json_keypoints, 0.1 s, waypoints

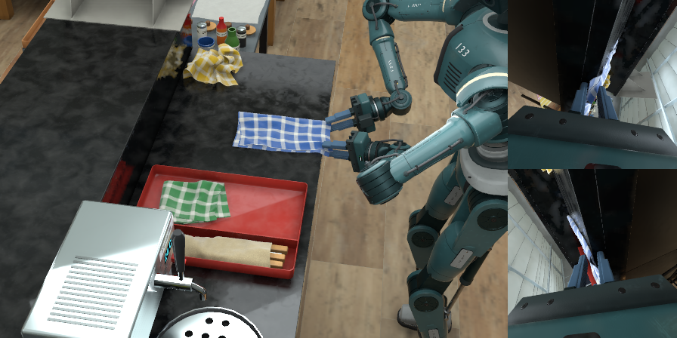R 420 -46 6, 92 30 -26, -27 0 -96, 19. L 419 60 3, 91 -31 -27, 28 0 96, 20. Base. Camera 398 1661 1359, 10 -73 -67, -99 -15 1
{"right": {"points": [309.9, -83.0, 37.1, 425.3, -46.3, 24.9, 414.6, -46.4, -13.1]}, "left": {"points": [309.3, 97.6, 35.2, 424.2, 59.9, 21.9, 412.9, 59.9, -16.3]}, "base": [0.0, 0.0, 0.000]}

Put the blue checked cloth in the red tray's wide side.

{"right": {"points": [310.0, -82.5, 37.9, 425.4, -46.0, 25.2, 414.5, -46.2, -12.7]}, "left": {"points": [309.4, 96.9, 35.4, 424.5, 60.0, 21.5, 413.0, 59.9, -16.6]}, "base": [0.2, -0.1, 0.000]}
